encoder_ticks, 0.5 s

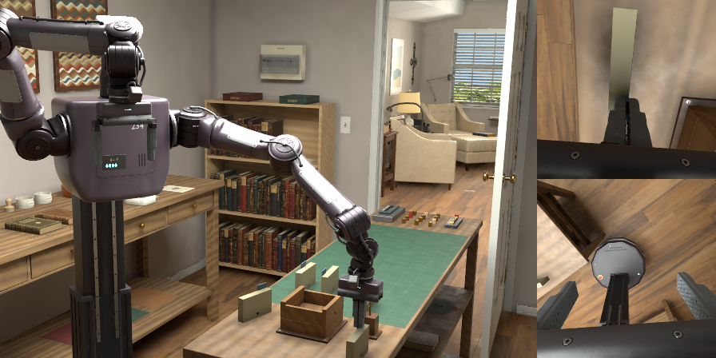R joints 155 22 -124 101 -78 57 157, 430 -112 1416, 0 0 -100, 0 -100 0, 110. L joints 78 39 -125 39 -53 25 42, 556 481 939, 0 0 -100, -86 -51 0, 2. Torso joints 928. Base. Camera 1807 -640 1650, -82 54 -19, 55 84 1
3816,2293,637,3196,1166,2695,3833,110,2934,2494,622,2488,1449,2332,2523,2,928,0,0,2048

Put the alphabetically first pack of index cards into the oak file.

3818,2295,639,3200,1165,2695,3835,110,3047,2596,644,2662,1366,2251,2523,0,928,0,0,2048
